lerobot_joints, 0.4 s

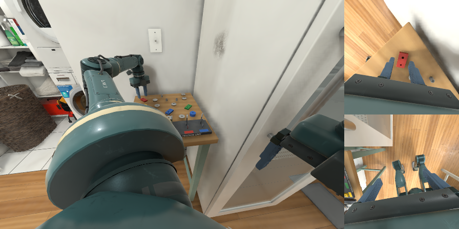R joints 111 5 -77 105 -66 98 -76, 283 56 167, 0 0 -100, 0 -100 0, 110. L joints 45 106 -61 52 108 -86 58, 181 778 38, 0 -1 -100, 94 33 0, 39. Torso joints 256. Base. Head 65 36. Camera 67 79 379, 34 73 -59, 90 -43 0
{"right_j1.pos": 110.7, "right_j2.pos": 4.7, "right_j3.pos": -76.8, "right_j4.pos": 105.0, "right_j5.pos": -66.0, "right_j6.pos": 98.1, "right_j7.pos": -75.5, "right_grip.pos": 100, "left_j1.pos": 45.4, "left_j2.pos": 105.6, "left_j3.pos": -61.2, "left_j4.pos": 51.8, "left_j5.pos": 108.1, "left_j6.pos": -85.6, "left_j7.pos": 57.5, "left_grip.pos": 35, "t1.pos": 255.6, "forward.pos": 0.0, "left.pos": 0.0, "turn_left.pos": 0.0, "pan.pos": 64.8, "tilt.pos": 36.1}

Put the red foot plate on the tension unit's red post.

{"right_j1.pos": 110.7, "right_j2.pos": 4.6, "right_j3.pos": -76.8, "right_j4.pos": 104.9, "right_j5.pos": -66.0, "right_j6.pos": 98.2, "right_j7.pos": -75.5, "right_grip.pos": 100, "left_j1.pos": 45.3, "left_j2.pos": 105.4, "left_j3.pos": -61.7, "left_j4.pos": 51.8, "left_j5.pos": 107.9, "left_j6.pos": -84.9, "left_j7.pos": 57.7, "left_grip.pos": 35, "t1.pos": 255.5, "forward.pos": -0.2, "left.pos": 0.1, "turn_left.pos": 0.0, "pan.pos": 64.7, "tilt.pos": 36.1}
